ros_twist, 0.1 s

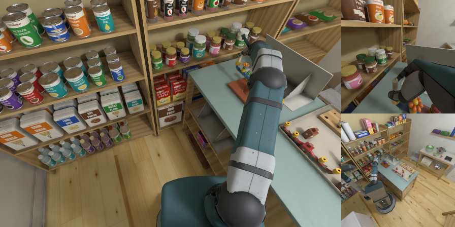R 862 -262 200, 57 31 -76, 49 -87 1, 20, tips 15 23 124, 15 70 125, 6 44 68. Base. Head 0 54. Camera 13 173 768, 58 0 -81, 0 -100 0

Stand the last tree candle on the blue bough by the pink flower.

twist: {linear: {x: 0.000, y: 0.000, z: 0.000}, angular: {x: 0.00, y: 0.00, z: 0.00}}
gripper: {position: 0.019}
thumb: {thumb_x: 0.000, thumb_y: 0.000, thumb_z: 0.000}
index: {index_x: 0.000, index_y: 0.000, index_z: 0.000}
middle: {middle_x: 0.000, middle_y: -0.005, middle_z: 0.023}
cmd_vel: {linear: {x: 0.000, y: 0.000}, angular: {z: 0.00}}
head: {pan: 0.00, tilt: 0.00}
